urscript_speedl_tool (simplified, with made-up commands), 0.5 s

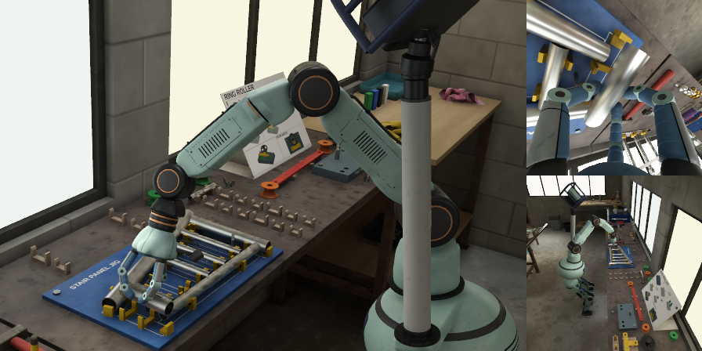R -202 808 1253, -22 91 -36, -45 -42 -79, 30, tips 0 -29 147, 15 13 143, -15 13 143. Base. Camera 1707, 3 38 92, 100 -7 0

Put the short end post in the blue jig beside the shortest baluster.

speedl(in_tool([-0.002, -0.018, 0.044, -0.05, -0.03, -0.03]), a=5)
rq_move(227)
set_thumb([0.000, 0.000, 0.000])
set_index([0.000, 0.000, 0.000])
set_middle([0.000, 0.000, 0.000])
set_base([0.000, 0.000, 0.000])
